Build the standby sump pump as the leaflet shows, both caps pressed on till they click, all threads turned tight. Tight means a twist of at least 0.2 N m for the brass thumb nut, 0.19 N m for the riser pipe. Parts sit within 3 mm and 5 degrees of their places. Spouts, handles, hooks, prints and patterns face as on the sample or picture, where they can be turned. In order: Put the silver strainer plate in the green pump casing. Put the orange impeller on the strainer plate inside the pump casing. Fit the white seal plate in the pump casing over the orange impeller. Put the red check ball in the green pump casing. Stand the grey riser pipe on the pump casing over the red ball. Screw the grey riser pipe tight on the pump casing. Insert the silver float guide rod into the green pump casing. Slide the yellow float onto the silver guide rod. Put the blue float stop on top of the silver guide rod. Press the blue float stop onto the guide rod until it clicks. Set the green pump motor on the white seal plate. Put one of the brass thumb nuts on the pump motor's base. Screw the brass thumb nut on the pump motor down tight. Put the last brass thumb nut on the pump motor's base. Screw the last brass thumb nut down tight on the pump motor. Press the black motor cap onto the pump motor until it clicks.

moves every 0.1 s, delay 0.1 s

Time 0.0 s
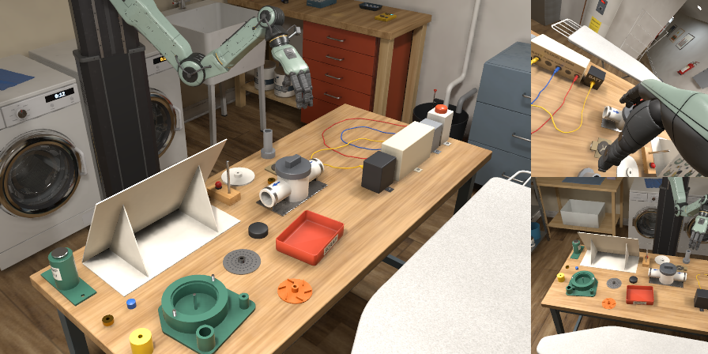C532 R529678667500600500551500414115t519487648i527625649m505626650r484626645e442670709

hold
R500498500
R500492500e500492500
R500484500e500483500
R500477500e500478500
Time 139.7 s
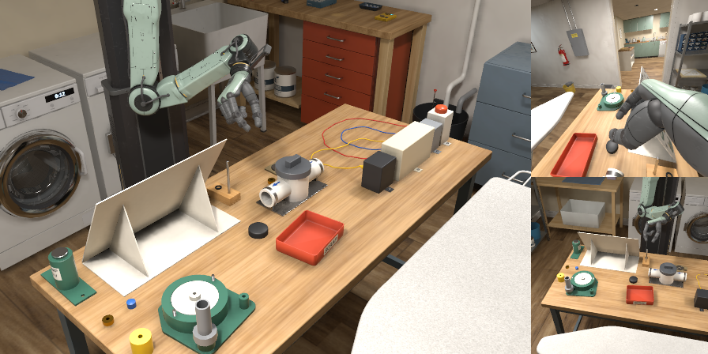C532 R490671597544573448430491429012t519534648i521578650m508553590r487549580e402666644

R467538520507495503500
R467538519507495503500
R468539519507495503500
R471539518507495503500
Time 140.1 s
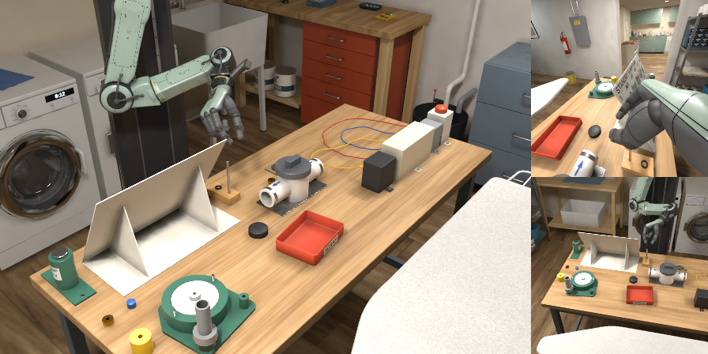C532 R475690608545580459436496423012t519534648i521578650m508553590r487549580e384660635

R475539515507496503500
R486534508505497503500
R498527500503498502500
R502517498
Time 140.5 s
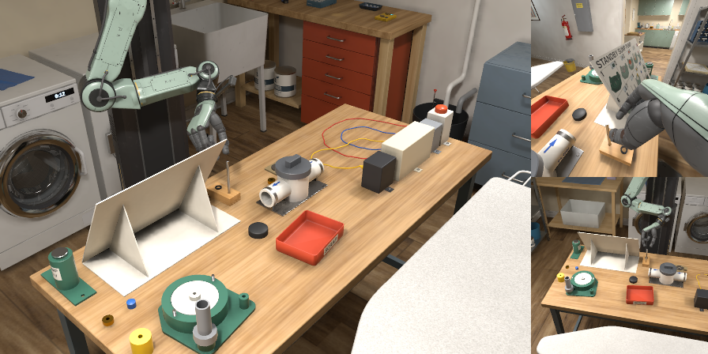C532 R468703612544583466440499420012t519534648i521578650m508553590r487549580e378656629

hold
hold
hold
R504509496
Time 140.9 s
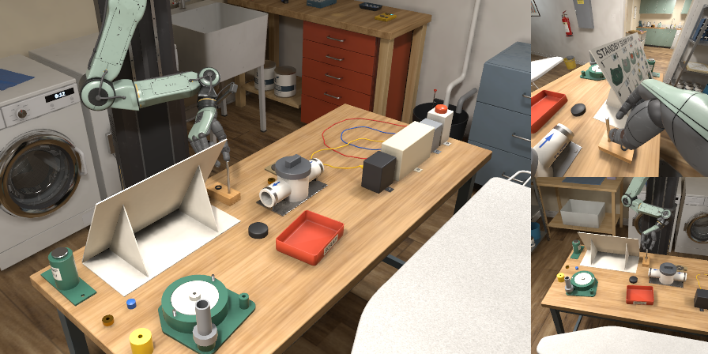C532 R469706612544584467440500420012t519534648i521578650m508553590r487549580e378656630

R509517493
R510519493
R509516494t500501500i500499500
R505511496t500505500i500496500
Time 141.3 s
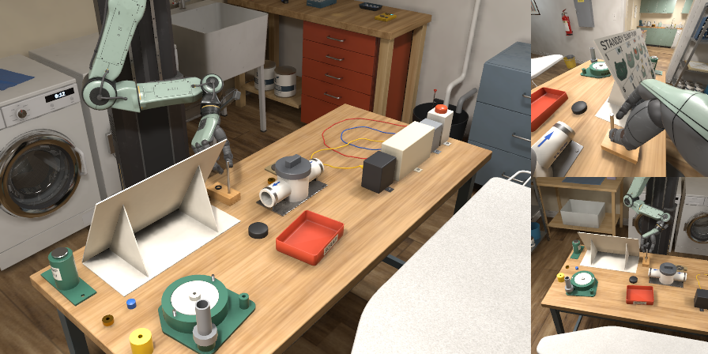C532 R472713609543584467440500420012t519534648i521578650m508553590r487549580e380658636

R502505497
Rt500504500i500496500
R500500500t500504500i501496500
Ri501496500
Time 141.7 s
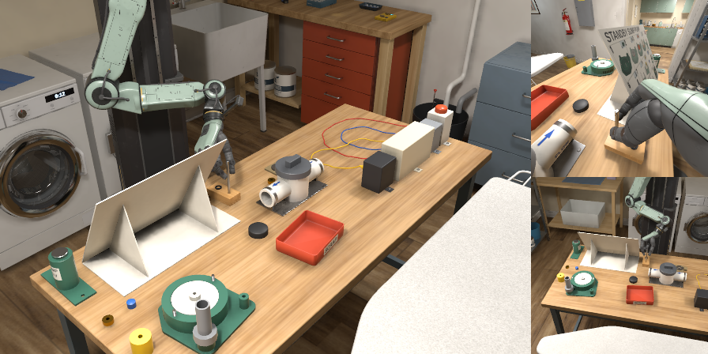C532 R473715608544584467440500420004t520539648i521573650m508553590r487549580e380658637

Rt500504500i501496500
Rt500504500i500496500
Rt500504500i500496500
Rt500504500i500496500
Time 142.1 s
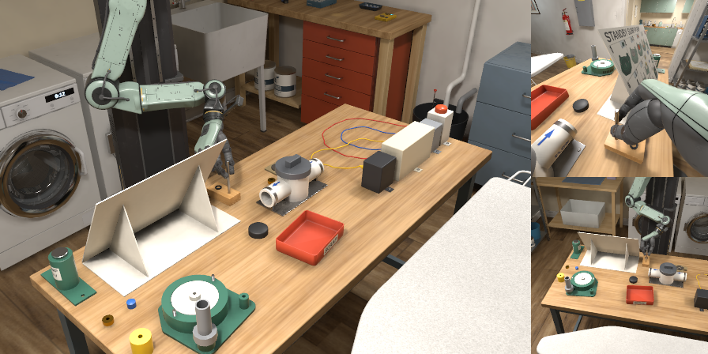C532 R473715608544584467440500420000t520543649i522569650m508553590r487549580e380658637

Rt500502499i500498499
Rt500508497i501492497m500500498r500500497
Rt501514494i502486494m500500496r500500496
Rt502517494i503484494
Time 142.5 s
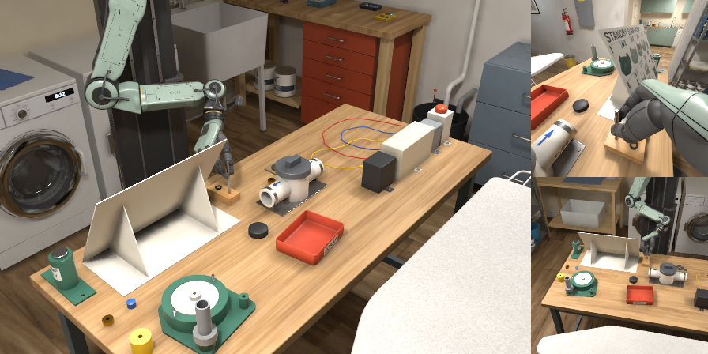C532 R473715608544584467440500420000t519545648i522567650m508553589r487549578e380658637

Rm500500496r500500496
Rt502515495m500500496
Rm500500496r500500497
Rm500500496r500501497
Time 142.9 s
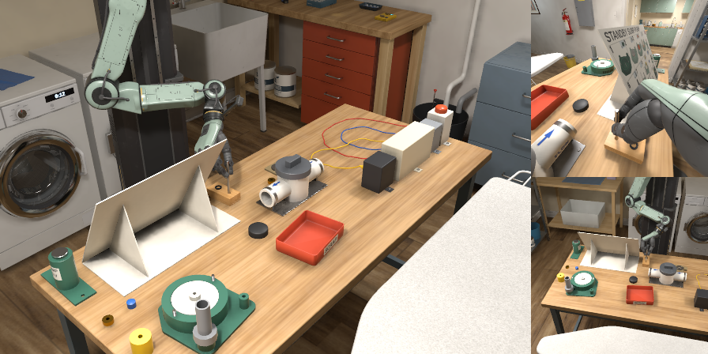C532 R473715608544584467440500420000t519546648i522567650m508553583r487549574e380658637

R500498500
R500488500m500500496r500501497
R500477500
R502471501500499500500m500500497r500501497
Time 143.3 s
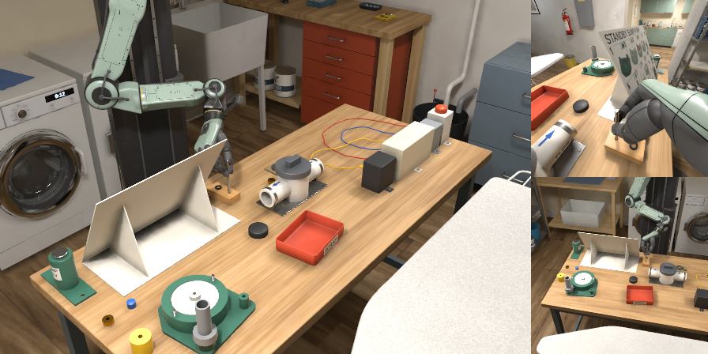C532 R473711608544584467440500420000t519546648i522567650m508553579r487550571e380658637

R504469503500498500500t503515495m500501497
R511468510500494500500
R520468517500490500500r500501499
R527467521500487500500
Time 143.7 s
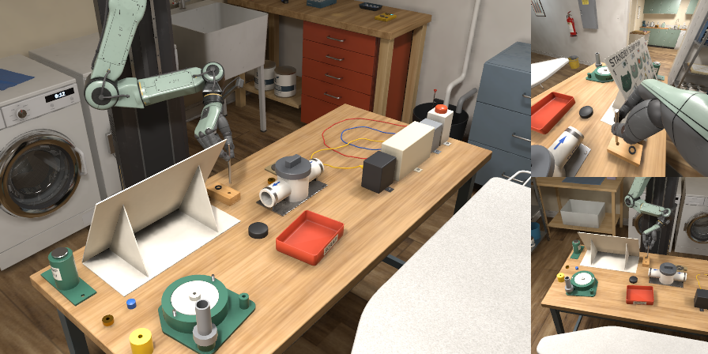C532 R478696612546584472448500415000t520546648i522567650m508554576r487551568e382659634

R531467522500486500500
R536469517500488500500
R539473507500493500500
R537485488499501500500
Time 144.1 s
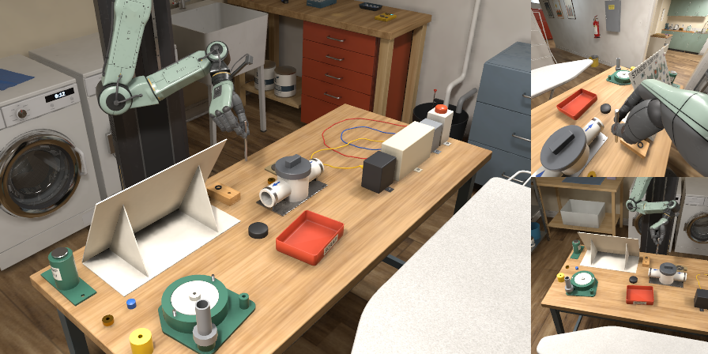C532 R493682619550584480462500407000t520546648i522567650m508554575r487552568e396664637

R533498471499509500500
R527507461499515499500
R522512456499518499500
R520515455499519499500
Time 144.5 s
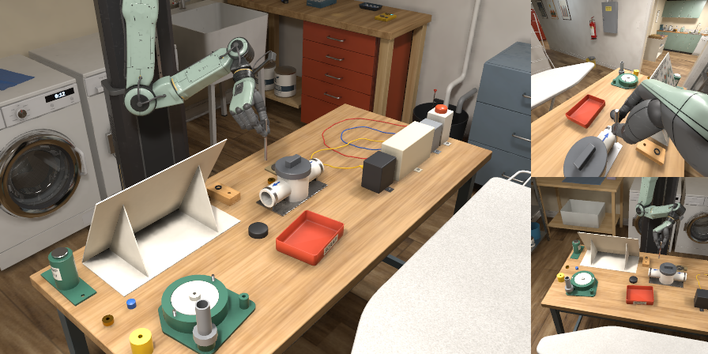C532 R505683606546584472449499414000t520546648i522567650m508554575r487552568e413668646

R520515454499519500500
R520515454499519500500
R521515454499519500500
R521515454499519500500
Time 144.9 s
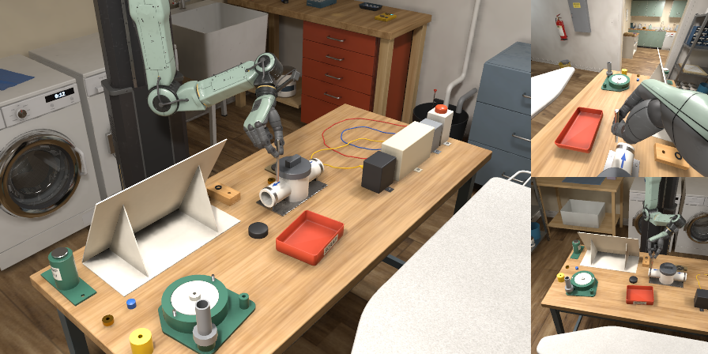C532 R514690583535584459425499434000t520546648i522567650m508554575r487552568e434668644

R520515454499519499500
R519513453499519499500
R518510451499518500500
R516505450500517501500
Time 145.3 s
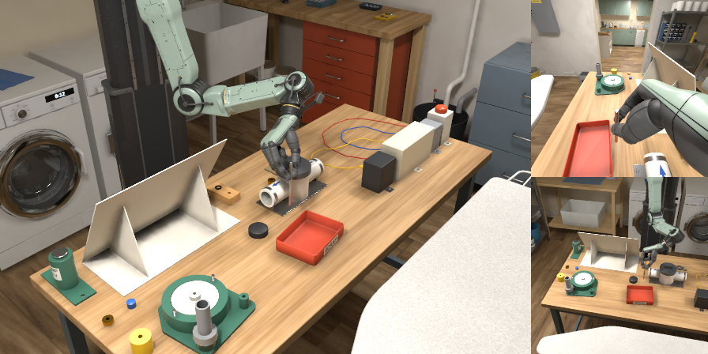C532 R522695561522584450410498457000t520546648i522567650m508554575r487552568e456663635

R513501449501515500500
R508496448501513500500
R503493447501512501500
R495494448501511500500
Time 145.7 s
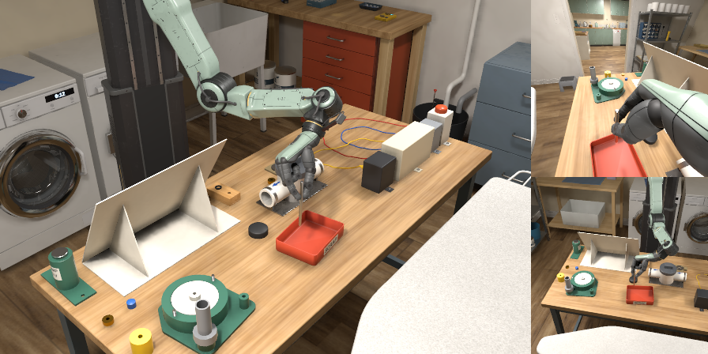C532 R526694538510585448403498477000t520546648i522567650m508554575r487552568e474652620

R486497450500509500500
R476500454500507499500
R468502459500506499500
R463504462499505499500
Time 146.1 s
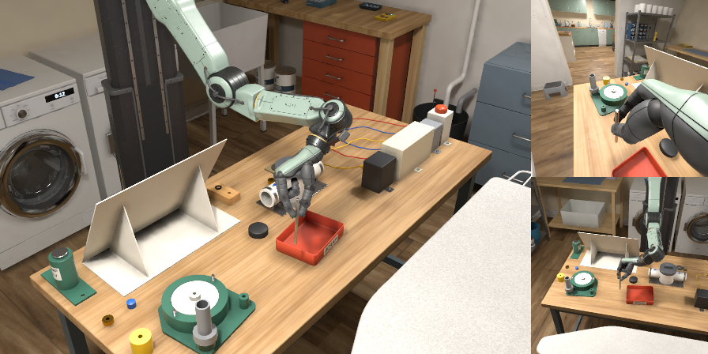C532 R518694520505585448401498488000t520546648i522567650m508554575r487552568e475646607

R462505463499504499500
R462505464499504499500
R462505463499504500500
R464507465499504500500t504515495
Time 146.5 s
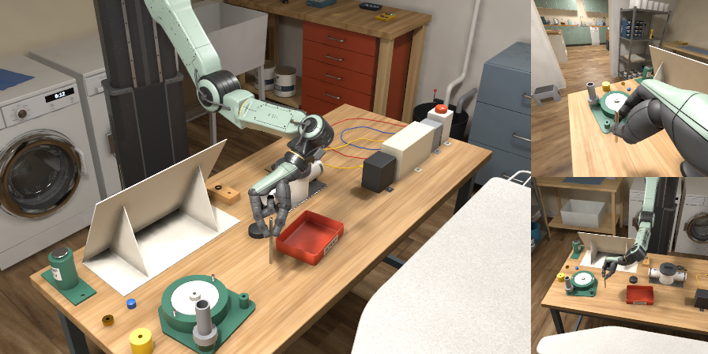C532 R499696501502585447400499495000t520546648i522567650m508554575r487552568e469646599

R467511468499504499500
R478516479
R489518491499501500500
R497513498
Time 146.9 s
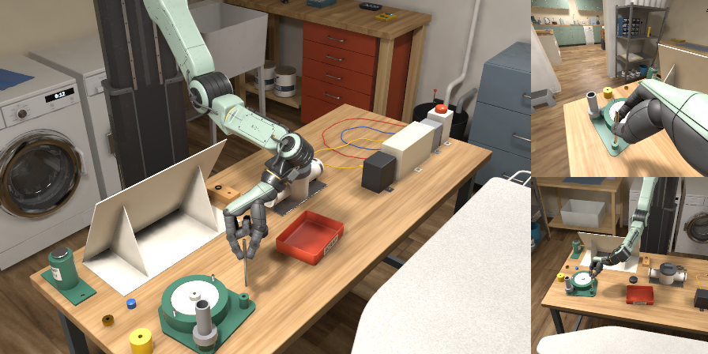C532 R489701492501584446400500499000t521546648i522567650m508554575r487552568e467643593

hold
R501501501
R499500501
hold
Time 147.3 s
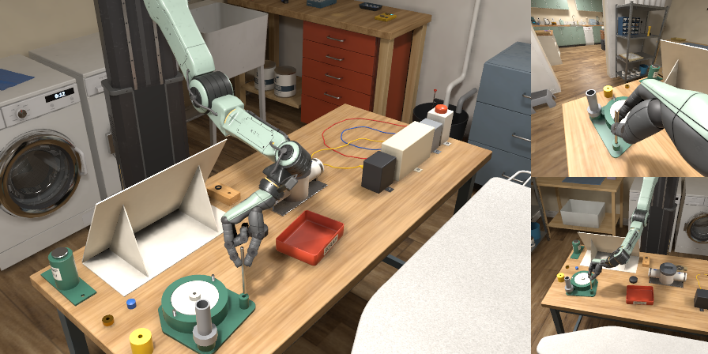C532 R489704491501584446400500499000t521546648i522567650m508554575r487552568e467643593

hold
hold
R501502501
R502504502
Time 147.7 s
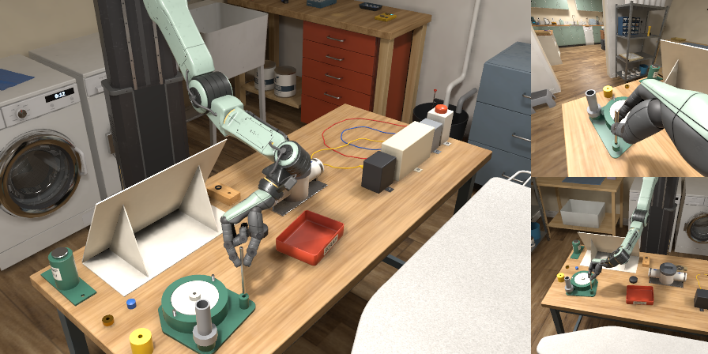C532 R489704492501584446400500499000t521546648i522567650m508554575r487552568e467643593

R502505501
R501505500
R500505500
R500505501
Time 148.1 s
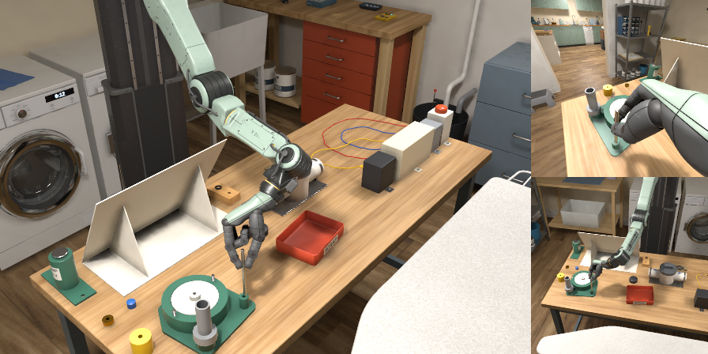C532 R489706492501584446400500499000t521546648i522567650m508554575r487552568e467643593

R500506501
hold
R500500500
hold
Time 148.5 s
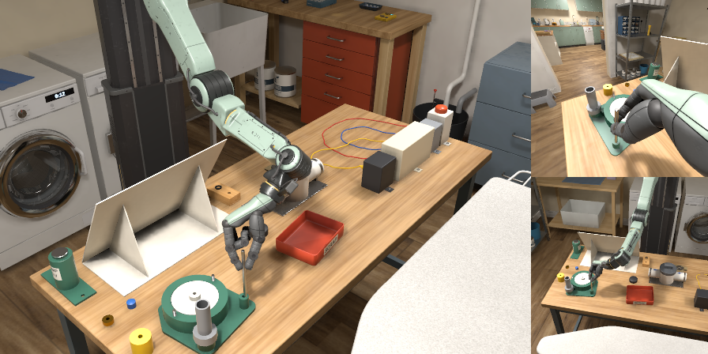C532 R489706492501584445400500499000t521546648i523567650m508554575r487552568e467643593

R499501499
hold
hold
hold
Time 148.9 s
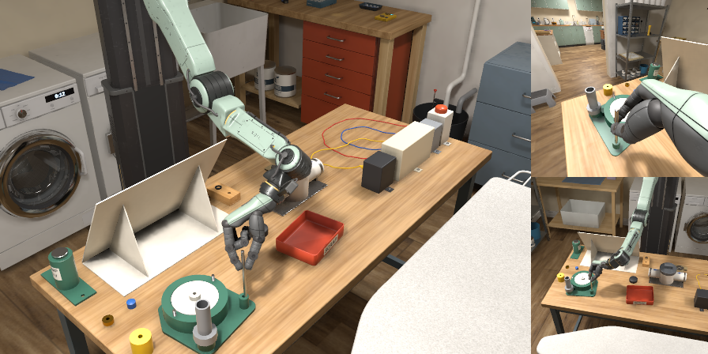C532 R489706492501584446400500499000t521546648i523567650m508554575r487552568e467643593

R500496500
R500493500
R500494500
hold
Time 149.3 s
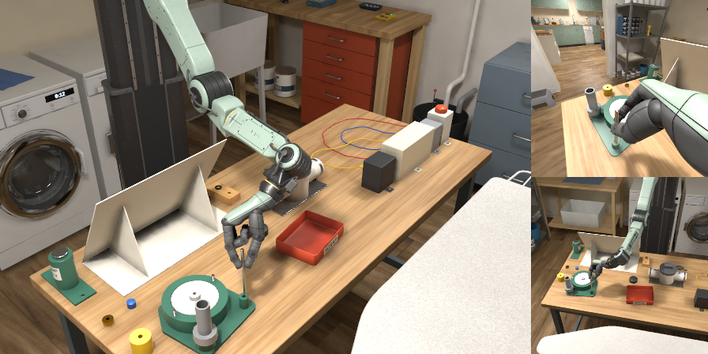C532 R489705492501584446400500499000t521546648i523567650m508554575r487552568e467643593

hold
hold
hold
R499501499
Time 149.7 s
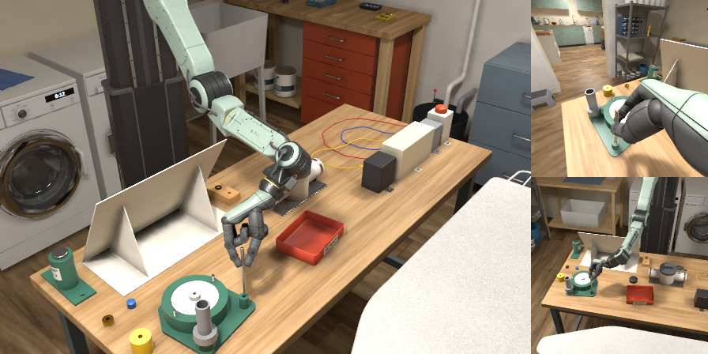C532 R489704492501584446400500499000t521546648i523567650m508554575r487552568e467643593

R498502499
R499503499
R500505500
R500505500
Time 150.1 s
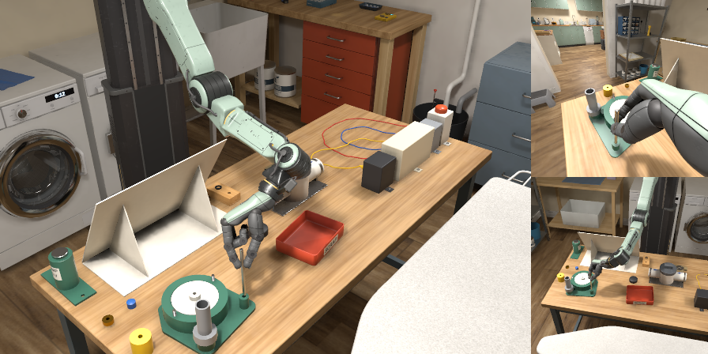C532 R489706492501584446400500499000t521546648i523567650m508554575r487552568e467643593

R500505500
R500505501
R500500500
hold
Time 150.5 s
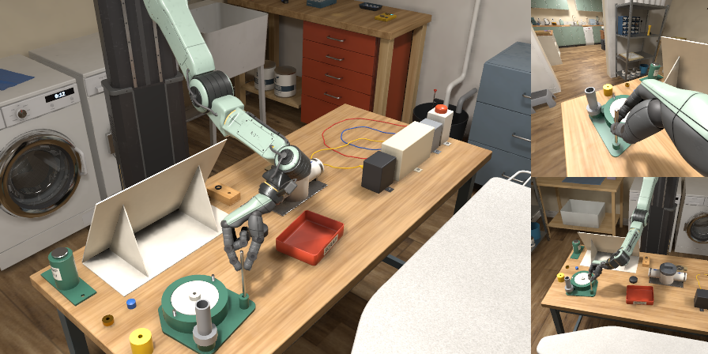C532 R489706492501584445400500499000t521546648i523567650m508554575r487552568e467643593

hold
hold
hold
hold
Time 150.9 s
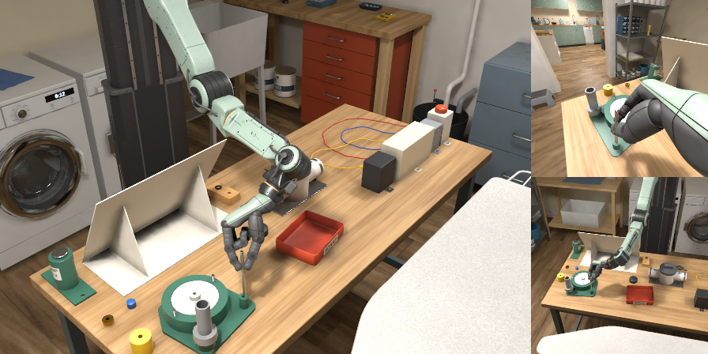C532 R489706491501584446400500499000t521546648i523567650m508554575r487552568e467643593

R500496501
R500493501
R500494500
hold
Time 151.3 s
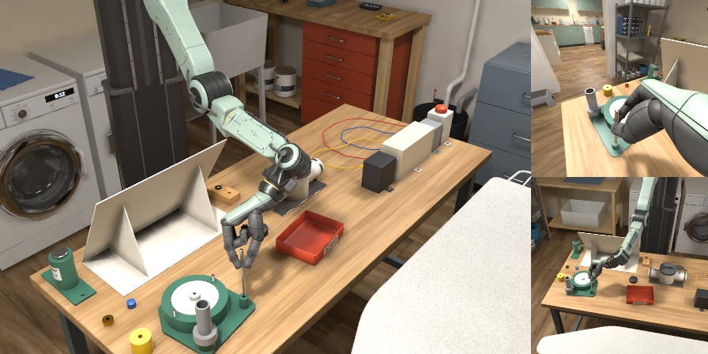C532 R489704492501584446400500499000t521546648i523567650m508554575r487552568e466644593

hold
hold
hold
R500501499500500501500t501515495
R500502499501500502500
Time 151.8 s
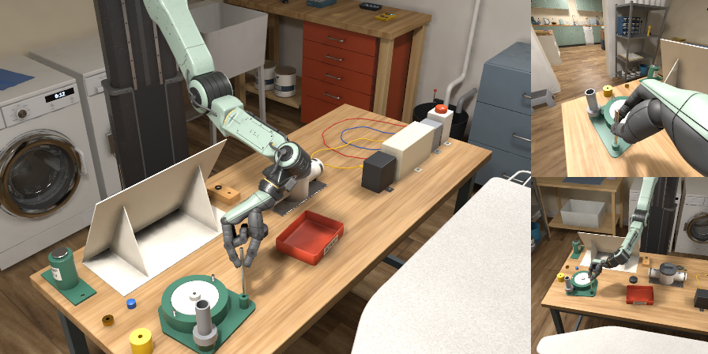C532 R488704492500584446400499499000t521546648i523567650m508554575r487552568e467643593

R501503500
R501505500500500500500
R500506500
R500505500
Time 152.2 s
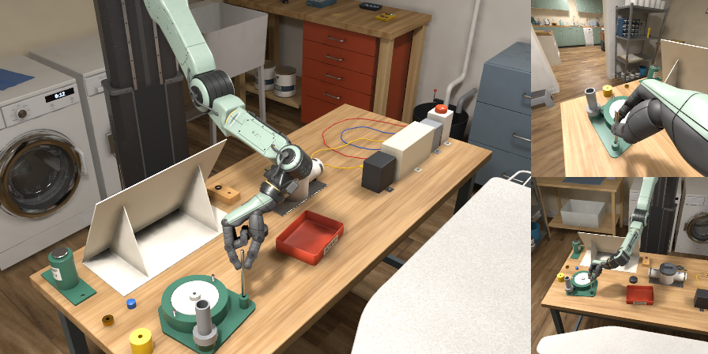C532 R489706491499584446400498499000t520546648i523567650m508554575r487552568e468642592

R499506501
R500500500
hold
hold
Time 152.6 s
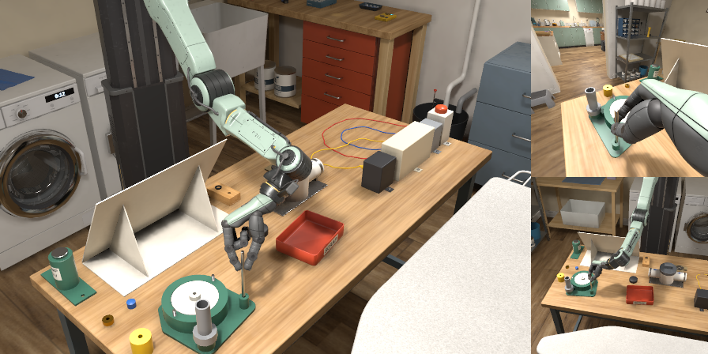C532 R489706491500584446400499499000t520546648i523567650m508554575r487552568e468642592

hold
R499499501
hold
R500500501
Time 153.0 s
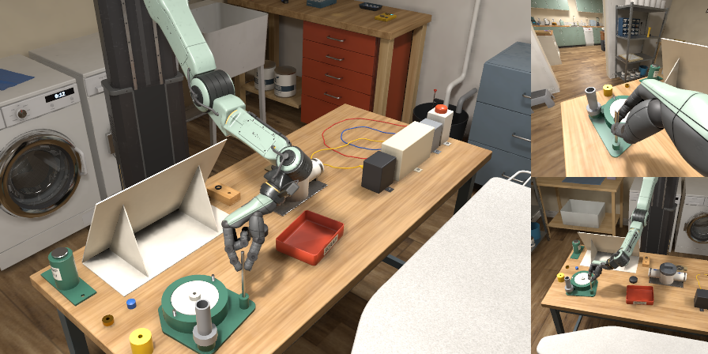C532 R489706491499584446400498499000t520546648i522567650m508554575r487552568e468642592

R500502501
R500505501
R500506500
R500504500
